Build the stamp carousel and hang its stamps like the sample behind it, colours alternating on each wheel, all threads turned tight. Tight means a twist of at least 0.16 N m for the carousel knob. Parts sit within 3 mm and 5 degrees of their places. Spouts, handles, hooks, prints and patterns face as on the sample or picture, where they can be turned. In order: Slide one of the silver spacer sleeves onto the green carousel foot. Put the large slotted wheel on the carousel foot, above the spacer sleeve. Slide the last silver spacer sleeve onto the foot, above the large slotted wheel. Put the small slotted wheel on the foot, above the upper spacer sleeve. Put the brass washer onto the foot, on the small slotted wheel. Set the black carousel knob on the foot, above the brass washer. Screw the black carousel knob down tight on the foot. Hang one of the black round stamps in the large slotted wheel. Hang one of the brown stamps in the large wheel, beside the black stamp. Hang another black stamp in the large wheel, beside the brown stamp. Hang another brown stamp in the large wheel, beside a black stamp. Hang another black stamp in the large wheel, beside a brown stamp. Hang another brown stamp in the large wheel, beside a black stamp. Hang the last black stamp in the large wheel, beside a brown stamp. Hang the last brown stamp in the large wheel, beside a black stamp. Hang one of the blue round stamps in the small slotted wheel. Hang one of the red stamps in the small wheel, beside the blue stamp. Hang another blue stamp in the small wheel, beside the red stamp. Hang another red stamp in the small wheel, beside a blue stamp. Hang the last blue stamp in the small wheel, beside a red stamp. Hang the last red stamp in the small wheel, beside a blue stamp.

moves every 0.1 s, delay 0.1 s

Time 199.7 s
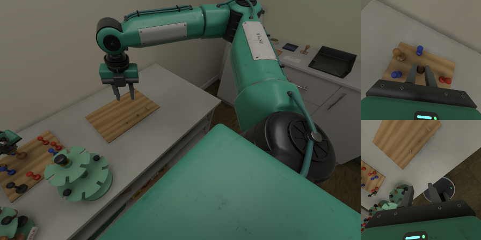C551 R450596354490599499597510521039e546537378 L315646328448582525543500590022e365566230

L531458483500511500500
L536459480500513500500
L539461478500514500500
L540463477500514499500
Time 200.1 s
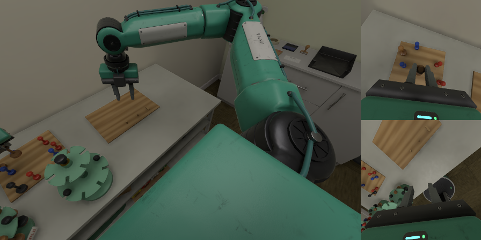C551 R450595354490599499597510521039e546537378 L328629321452581533557500582022e359555216

L541468473500515499500
L542473469499515500500
L543480465499515500500e498486461
L543486462500515500500e499490458
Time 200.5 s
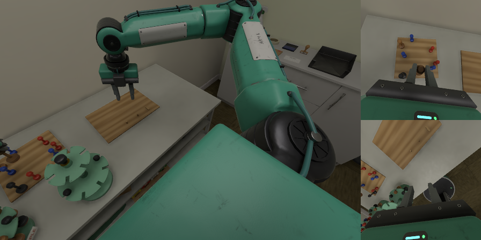C551 R450595354490599499597510521039e546537378 L345616310460582542573500568022e356547199

L542494459500515499500e500497455
L541499457500515499500e502501456
L540503456499515500500
L541503457500515500500
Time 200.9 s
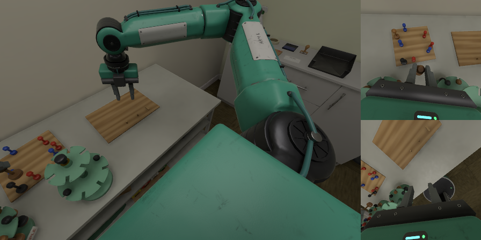C551 R450595355490599499597510521039e546537378 L362614293470582550586500551022e356544181

L543506459500514500500
L546510462500515499500
L549514469499515499500e505506479
L551517475499515500500
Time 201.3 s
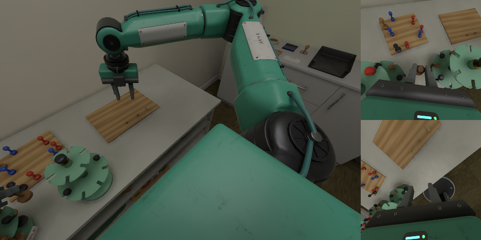C551 R450595355490599499597510521039e546537379 L380617277482582555595500532022e359548164

L553521482500515500500
L554524488500515500500
L552526492500514500500
L550526495500513500500
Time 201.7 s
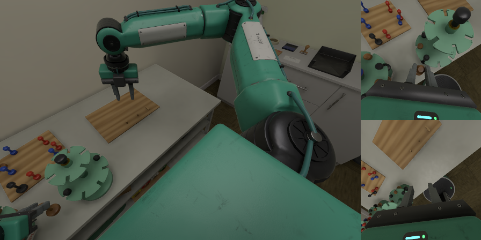C551 R450596355490599499597510521039e546538379 L401627271493582557599500511022e359553162

L545523497500512500500e494516530
L537519500500510500500e495515529
L525515504500507500500
L514511509500505500500
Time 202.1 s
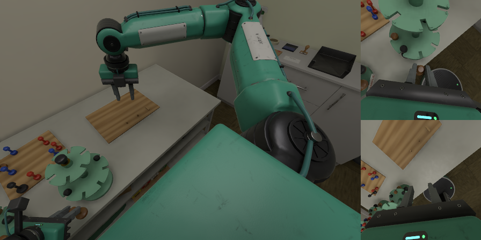C551 R450596355490599499597510521039e545537379 L419636270502582557600500496022e357560174

L504506511
L499503510
L498500506
L500499502500500500500
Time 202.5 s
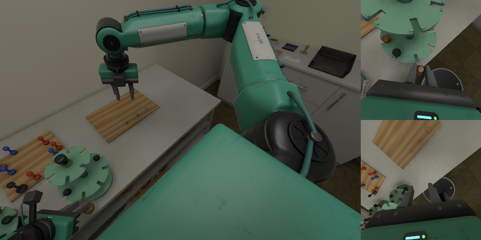C551 R450596355490599499597510521039e546537378 L420639274504582557600500492022e356563180

hold
hold
L497499505
L494499512
L493499517
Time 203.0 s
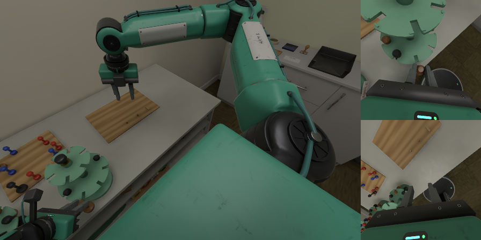C551 R450595355490599499597510521039e546537379 L420639276504582557600500492022e356563182

L494500517
L494500514
L492499509500502500500
L487499503500505500500
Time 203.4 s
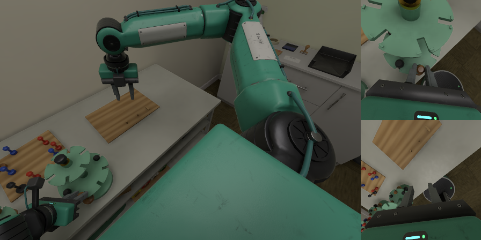C551 R450596355490599499597510521039e546537378 L417639282504582557600500492022e355561186

L482499498500508500500e500481489
Re498500500 L478500497500509500500e500477489
L478499500500509500500e501477494
L479500503500509500500e501477501
